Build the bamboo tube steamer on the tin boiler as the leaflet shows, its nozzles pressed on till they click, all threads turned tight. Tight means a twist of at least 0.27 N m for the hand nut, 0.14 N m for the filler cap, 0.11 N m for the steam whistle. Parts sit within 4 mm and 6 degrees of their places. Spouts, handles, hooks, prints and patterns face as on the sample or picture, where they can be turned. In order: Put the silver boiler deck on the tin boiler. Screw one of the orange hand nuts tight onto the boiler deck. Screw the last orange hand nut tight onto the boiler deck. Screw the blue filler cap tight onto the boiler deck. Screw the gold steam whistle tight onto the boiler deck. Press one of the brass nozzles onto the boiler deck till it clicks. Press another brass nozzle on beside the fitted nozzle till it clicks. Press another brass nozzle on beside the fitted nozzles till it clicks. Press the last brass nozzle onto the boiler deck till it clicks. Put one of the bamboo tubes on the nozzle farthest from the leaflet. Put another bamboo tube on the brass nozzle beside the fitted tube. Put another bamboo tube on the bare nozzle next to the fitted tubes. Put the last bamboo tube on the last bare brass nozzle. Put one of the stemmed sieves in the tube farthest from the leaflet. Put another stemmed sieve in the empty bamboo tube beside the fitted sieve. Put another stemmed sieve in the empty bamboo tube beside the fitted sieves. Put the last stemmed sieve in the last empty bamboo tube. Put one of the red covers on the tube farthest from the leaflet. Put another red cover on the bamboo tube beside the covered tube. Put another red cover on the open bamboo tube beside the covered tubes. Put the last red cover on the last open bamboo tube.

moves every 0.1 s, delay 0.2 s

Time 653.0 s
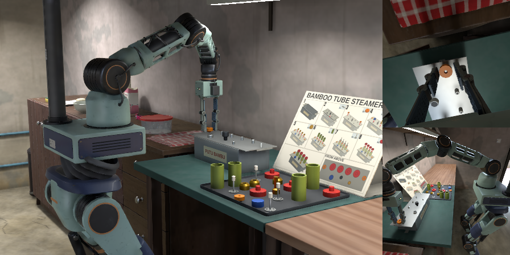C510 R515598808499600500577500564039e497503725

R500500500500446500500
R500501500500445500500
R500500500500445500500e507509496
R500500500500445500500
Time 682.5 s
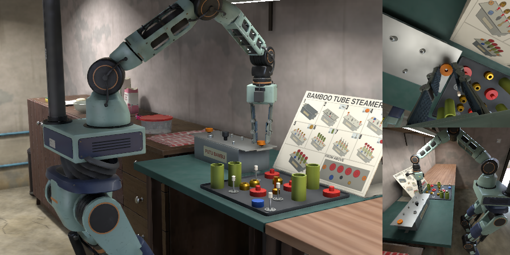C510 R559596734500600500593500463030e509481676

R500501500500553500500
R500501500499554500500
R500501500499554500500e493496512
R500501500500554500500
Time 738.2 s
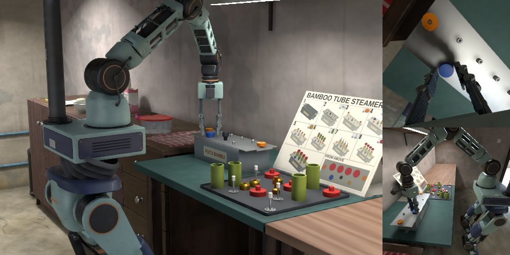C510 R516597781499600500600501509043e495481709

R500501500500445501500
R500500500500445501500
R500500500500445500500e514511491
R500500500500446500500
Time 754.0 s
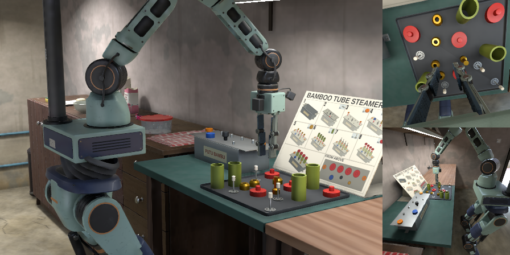C510 R559596677500600501564501423034e495466661

R505515489500498499500
R501510497
hold
hold
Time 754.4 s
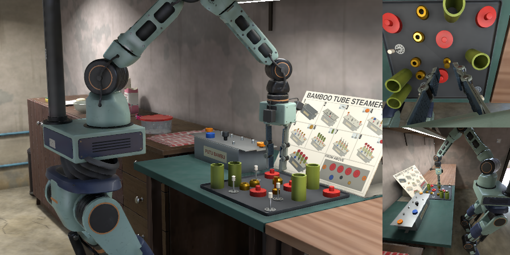C510 R564603666500600501573501432034e500471655

hold
R500508500
R500516500
R500521500
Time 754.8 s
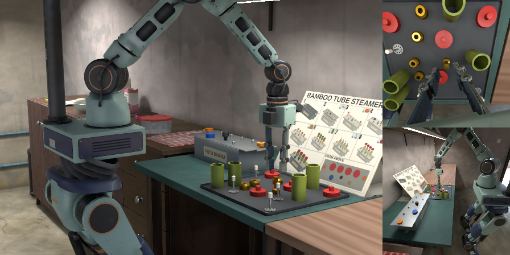C510 R564603665500600500573500432034e501472655

R500523500
R500523501
R500522501
R500518500
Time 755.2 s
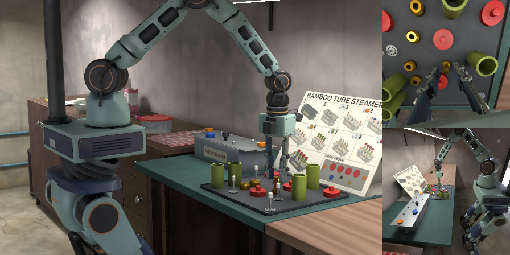C510 R563612665500600500573500432034e505476655

R500513499
R500506499
hold
hold
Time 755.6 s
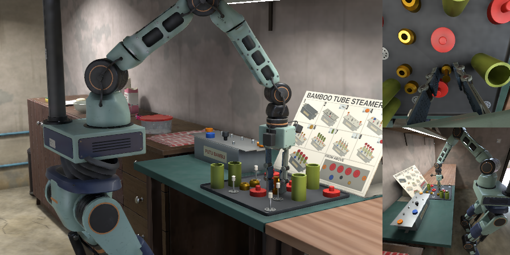C510 R563620665500600500573500432034e509481655

R500499501500500500480
hold
R501500500
hold
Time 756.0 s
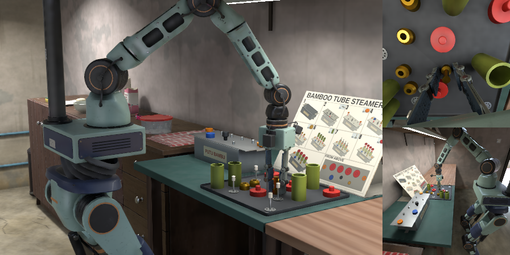C510 R563620666500600500573500432029e509481655

R500500500
hold
hold
hold
R500487501500498500500
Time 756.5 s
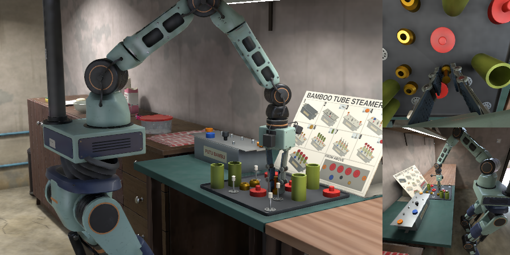C510 R564620666500600500573500432022e509481655

R498473504500494500500
R494464515500484500500
R491462527500472501500
R489468536499459501500e485484501
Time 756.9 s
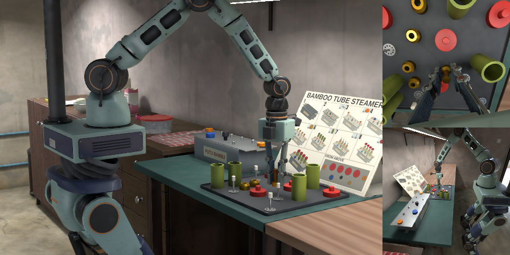C510 R563613667500600500578500437022e506477655

R487478540500449501500
R487487540500446500500
R487490541501445500500
R487491541500444501500
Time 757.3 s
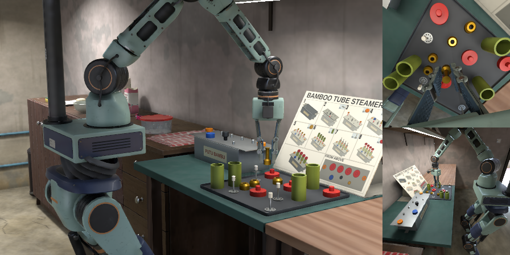C510 R558600683500600500600500498022e499470656

R487492539500445501500
R487493541501445500500
R487493540501446500500
R486492540500445500500
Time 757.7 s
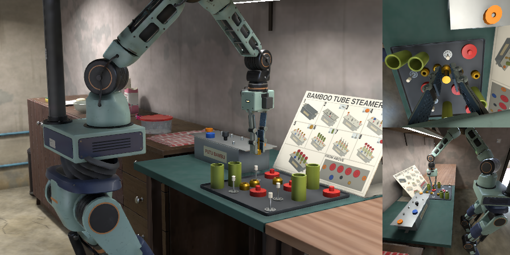C510 R552596701500600500567500574022e499470657

R487492540500445500500
R487493540500446501500
R487493541501446501500e514515504
R486492544501447500500e514516508
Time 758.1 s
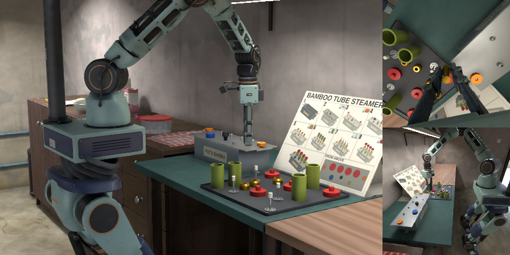C510 R545593719500600500489500599022e502472659

R485491545500451500500
R486496544500464500500
R488502538501477500500
R492509524501488500500
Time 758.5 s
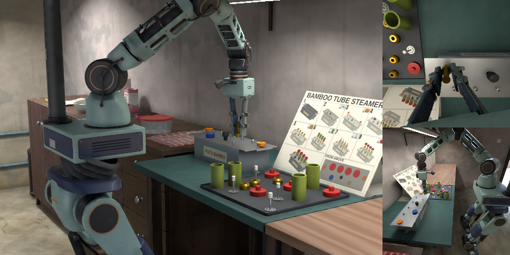C510 R539589738500600500423500564022e508479664

R496512511
R499510504
R500504501500500500500
hold
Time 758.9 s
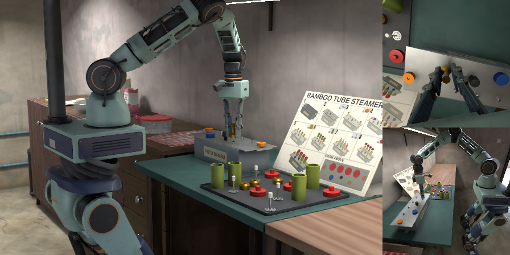C510 R536593748500600500414500551022e511483672

hold
hold
R500502499
R500504500
R500505500
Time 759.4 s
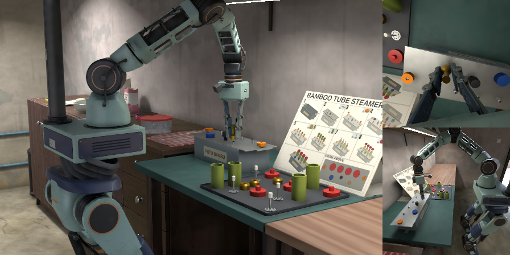C510 R536594748500600500414500551022e511484672

R500504500
R500505500
R500505500
R500505500
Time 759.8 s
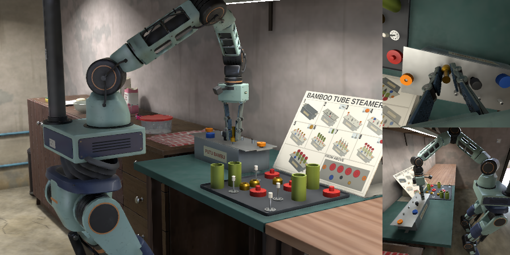C510 R536596748500600500414500551022e512485672

R500503500
R500500500
hold
hold
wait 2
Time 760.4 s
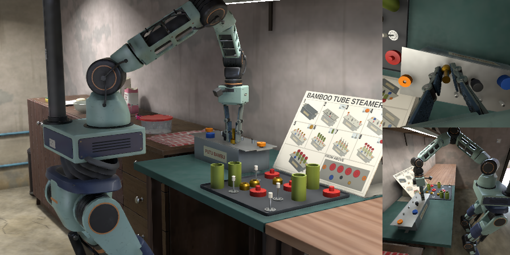C510 R536597748500600500414500551022e512485673

hold
R500500500500523500500
R500500500500546500500
R500500500500554500500
R500500500500551500500
R500500500500539499500
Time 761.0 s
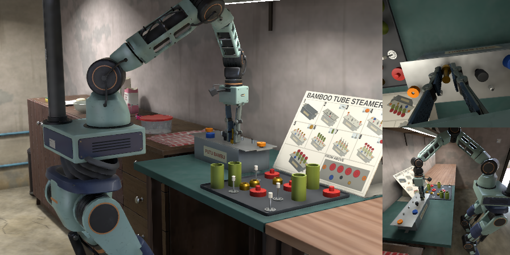C510 R536597748499600500444500583022e510483675

R500500500500525499500
R500500500500519500500
R500500500500518500500
R500500500500518500500
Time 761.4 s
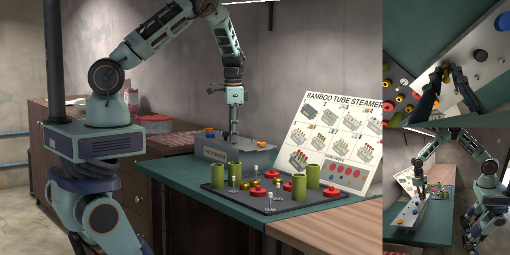C510 R536597748500600500495500600022e506479679

R500500500500521500500
R500500500500533500500
R500500501500546500500
R500500501500554500500e491493512
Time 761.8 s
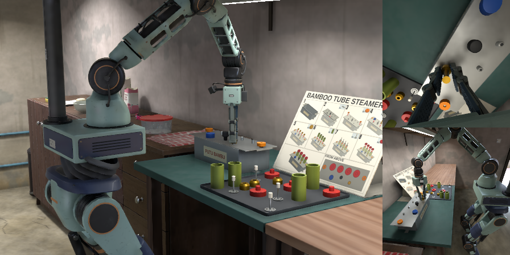C510 R536597748500600500527500596022e504477681

R500500501500552500500
R500500500500538500500
R500500500500526500500
R500500500500519500500
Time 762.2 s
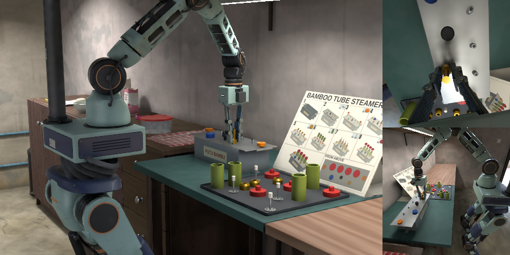C510 R536597748500600500586500551022e501474686

R500500500500518500500
R500500500500517500500
R500500500500520500500
R500500500500534500500
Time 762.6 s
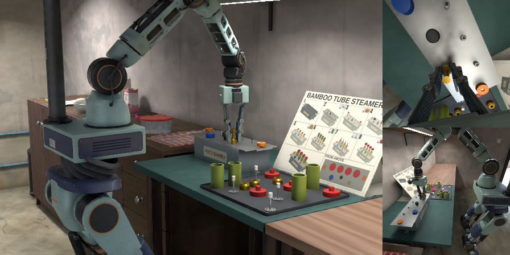C510 R536598748500600500597500523022e498473689

R500500500500547500500
R500500500500553500500
R500500500500552500500
R500500500500539500500
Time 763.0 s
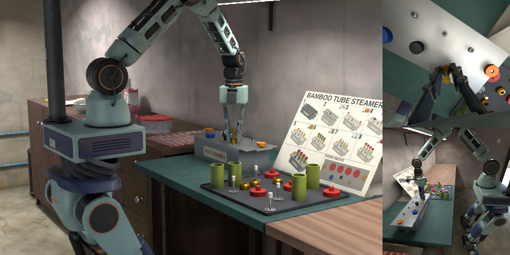C510 R536598748500600500594500467022e495471693

R500500500500525500500
R500500500500519500500
R500500500500518501500
R500500500500518501500
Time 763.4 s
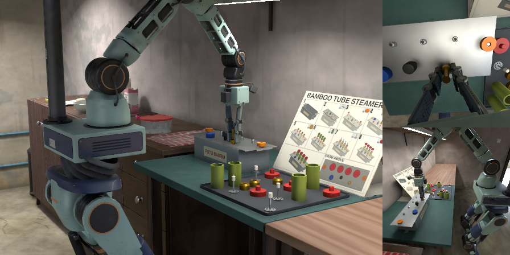C510 R536598748500600500564500423022e491470697

R500500500500521500500
R500500500500533500500
R500500500500544500500
R500500500500537500500
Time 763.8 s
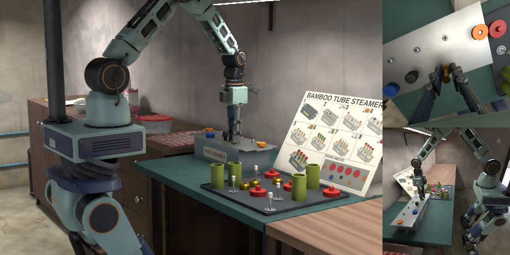C510 R536598748499600500535501406022e490470700

R500500500500525500500
R500500500500519500500
R500500500500518500500
R500500500500518500500
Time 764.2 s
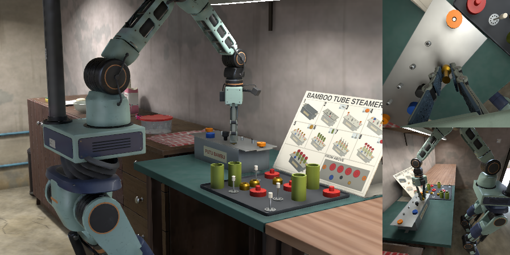C510 R536598748499600501486500401022e486469703

R500500500500520500500
R500500500500533500500e495501506
R500500500500547500500
R500500500499553500500
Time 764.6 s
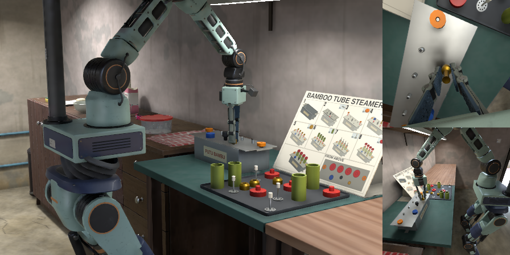C510 R536598748500600501455500411022e485469705

R500500500499552500500
R500500500500540500500
R500500500500526500500
R500500500500519500500
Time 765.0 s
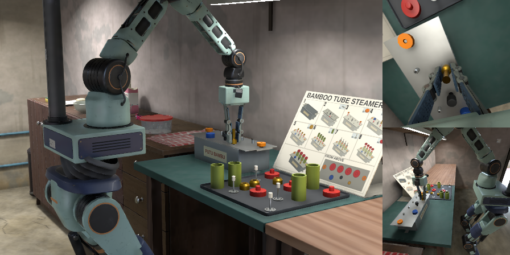C510 R536598747500600500406500466022e480470710

R500500500500518500500
R500500500500518501500
R500500500500520501500
R500500500500533500500
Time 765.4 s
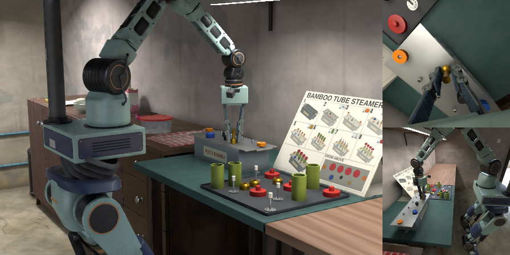C510 R536598747500600501400500497022e478470713

R499500500499547500500
R499500500499553501500
R499500500499550501500
R500500500500531500500
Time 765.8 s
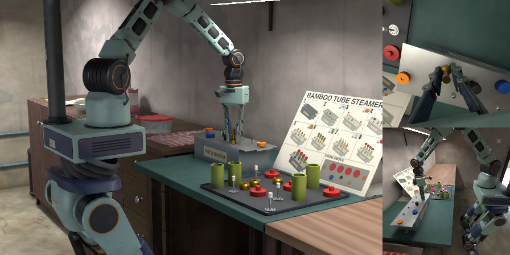C510 R536598748500600500414500551022e475471717

R500500500500510500500
hold
hold
R500500500500477500510
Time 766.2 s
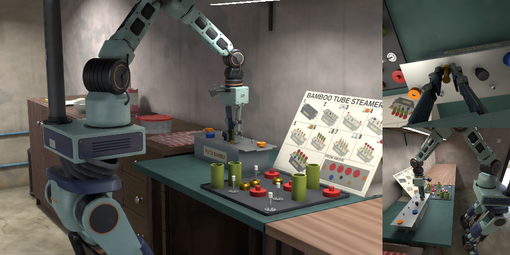C510 R536598748500600500439500580022e472473721

R500500500500454500509e512494485
R500500500501447500500
R500500500501445500500
R500500500500445500500
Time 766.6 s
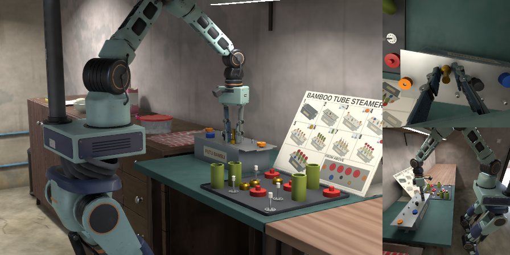C510 R536598748500600500411500546031e475472718

R500499500500446500500
R500500500501447500500
R500500500501446500500
R500500500500445500500
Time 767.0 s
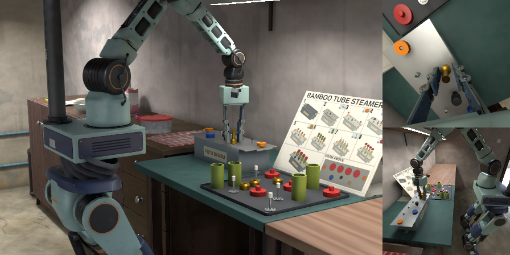C510 R536598748500600500406500465031e480470712

R500500500500444500500
R500500500501445500500
R501500500501446500500
R500500500500446500500
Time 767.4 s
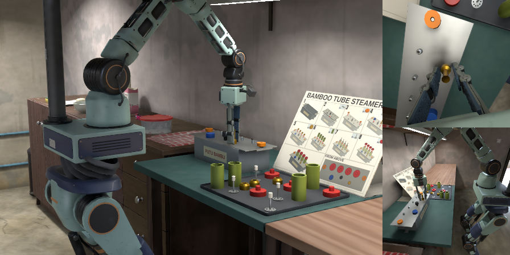C510 R536598748500600500464500407031e484469706

R500500500500446500500
R500500500500446500500
R500500500500447500500e513503485
R500501500500446500500
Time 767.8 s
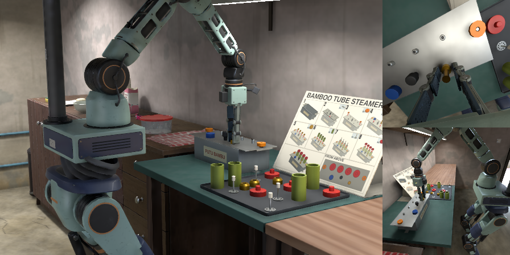C510 R536598748499600500544500410031e489470700

R501500500500445500500
R500500500500446500500
R500500500500446500500
R500501500500445500500
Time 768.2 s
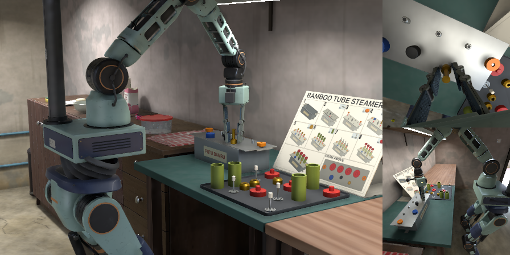C510 R536598748500600500596500472031e494471694

R500500500500445500500
R500500500500446501500
R500500500500445501500
R501500500500446500500
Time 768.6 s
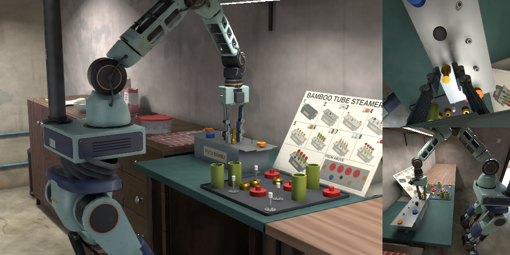C510 R536598748500600500585500553031e499473688

R500500500501445500500e513510484
R500500500500446500500
R500501500500447500500
R500500500500446500500
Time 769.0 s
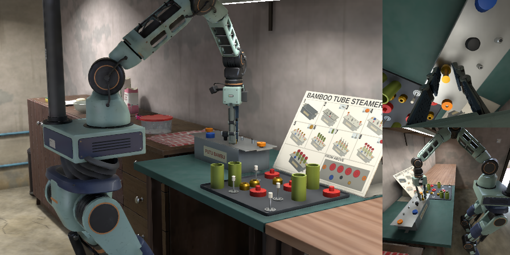C510 R536598748499600500518500598031e505477682

R500500499500445500483
R500500500500446500500e512515486
R500500501500454500500
R501501500500492500500
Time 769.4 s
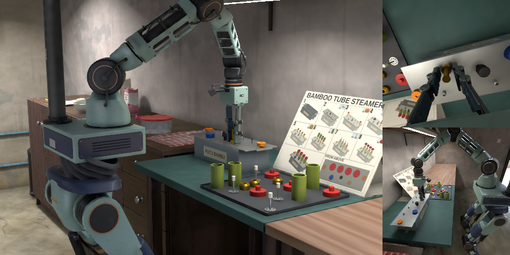C510 R536598748500600500439500579027e509482676

R500501500500533500500
R500501500500551500500
R500501500500556500500
R500501500500556500500
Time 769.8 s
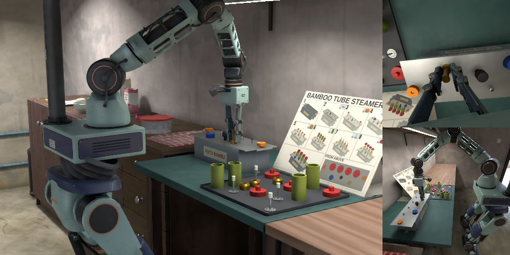C510 R536598748500600500444500583022e511484675

R500501500500555500500
R500501500500555500500
R500501500500555500500
R500501500500556500500e490492512
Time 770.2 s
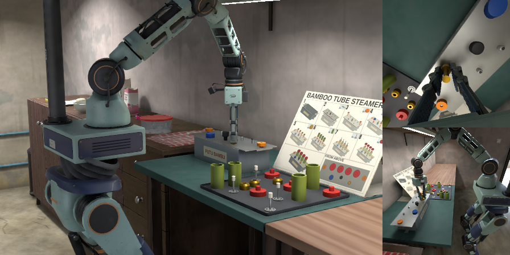C510 R536598748499600500524500597022e505478681

R500501501500556500500
R500501501500555500500
R500501501499554500500
R500501501499554500500
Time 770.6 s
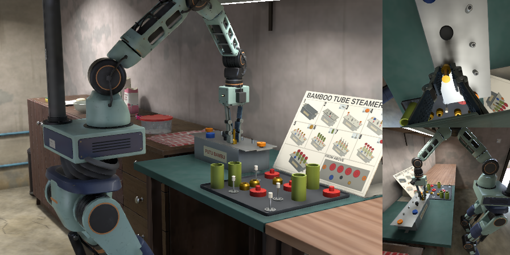C510 R536598748499600500589500546022e501474686

R500501501500555500500
R500501501500555500500
R501501501500554500500
R501501501500554500500
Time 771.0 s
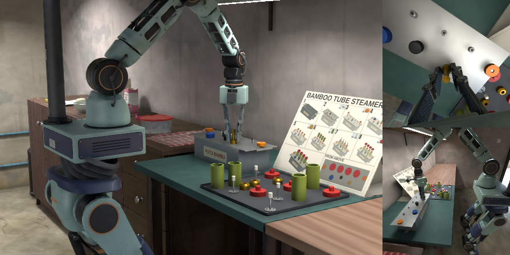C510 R536598748499600500594501466022e495471693

R501501501500555500500
R501501501500555500500
R501501500500555500500
R501501500500555500500e491499511
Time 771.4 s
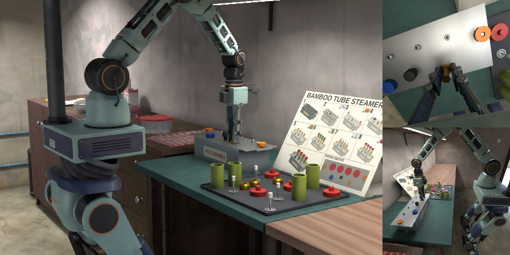C510 R536598748499600501539501408022e490470699

R501501500499554500500
R501501500499554500500
R501501500499555500500
R501501500499555500500
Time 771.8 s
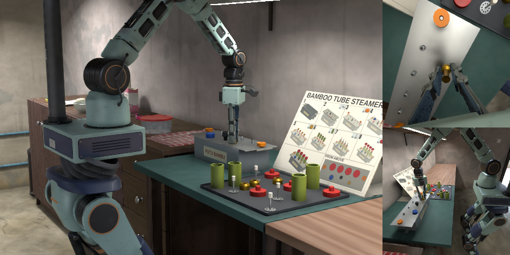C510 R536598748499600501458500409022e486469704

R501501500499554500500
R500501500499555500500
R500501500499554500500
R500501500499554500500
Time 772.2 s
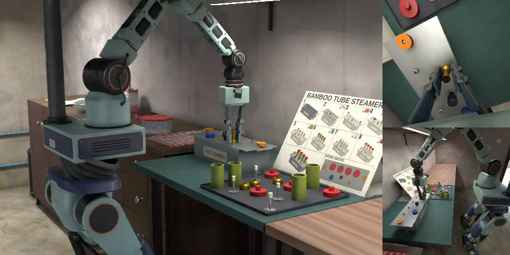C510 R536598748500600501404500471022e480470711

R500501500500555501500
R500501500500554501500
R500501500499550501500
R500500500499530500500
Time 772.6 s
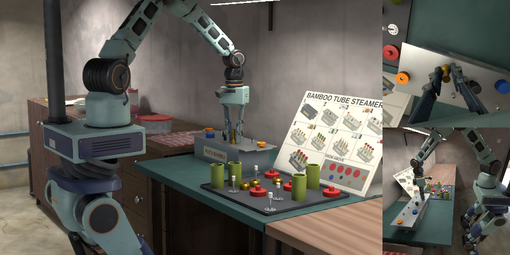C510 R536598748500600501415499552022e475472717

R500500500500511500500
hold
hold
R500500500500477500510e507496491
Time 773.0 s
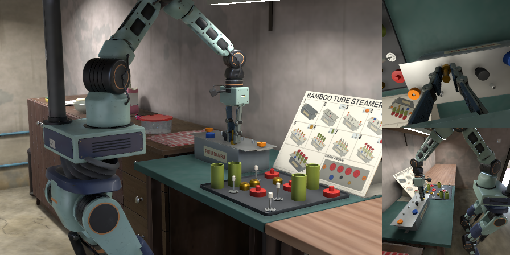C510 R536598748500600501440499580022e473473721

R500500500500454500509
R500500500500446500500
R500500500501444500500
R500500500501445500500
